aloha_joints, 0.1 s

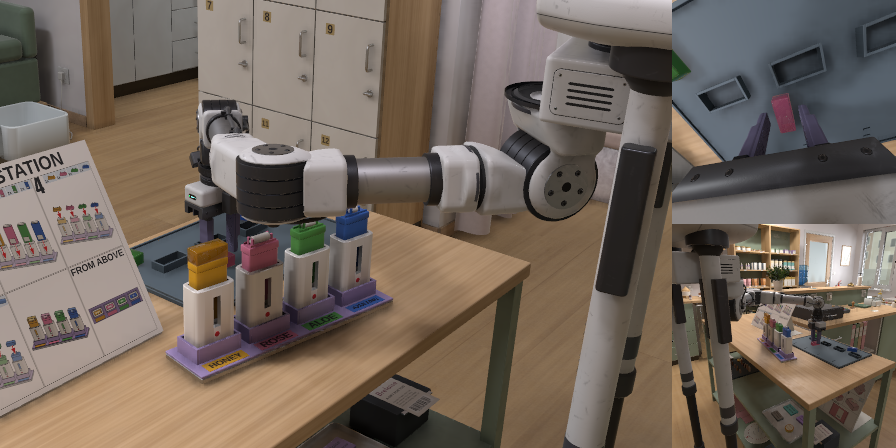R joints -41 89 94 95 -89 -86 -34, 774 -57 35, 0 0 -100, -33 -94 0, 41. Torso joints 661. Base. Camera 18 1185 702, 37 -84 -39, -91 -42 5
[-0.722, 1.560, 1.645, 1.657, -1.556, -1.498, -0.601, 0.37, 0.661, 0.000, 0.000, 0.000]

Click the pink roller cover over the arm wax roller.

[-0.722, 1.548, 1.654, 1.655, -1.543, -1.490, -0.601, 0.37, 0.661, 0.000, 0.000, 0.000]
